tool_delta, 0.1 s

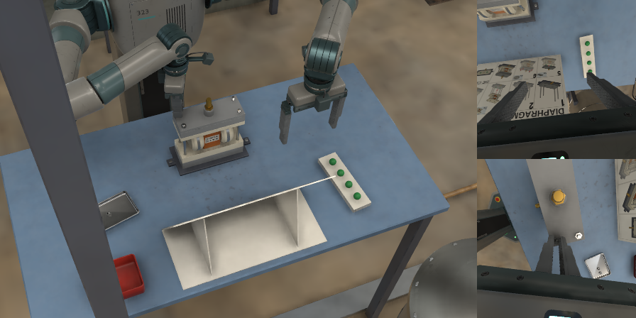R -122 1338 1144, 0 100 0, -3 0 -100, 12. L 219 1229 996, 0 100 0, 92 0 39, 128. Base. Camera 2420, 3 81 59, 100 -3 0

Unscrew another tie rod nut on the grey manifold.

R500500501500500500510 L500500500 B500500500
